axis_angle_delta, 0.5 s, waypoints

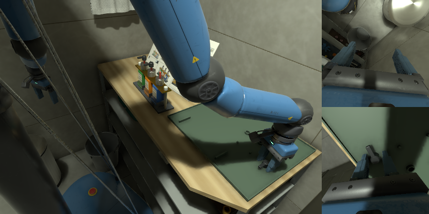R 441 -490 744, 0 0 -100, 54 84 0, 36. L 144 510 682, 0 0 -100, -30 95 0, 94. Base. Camera -111 -480 1290, 61 51 -61, 66 -75 2

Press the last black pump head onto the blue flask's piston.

right position: 0.0 0.0 -0.1; gripper: 1.0
base: 0.0 0.0 0.0
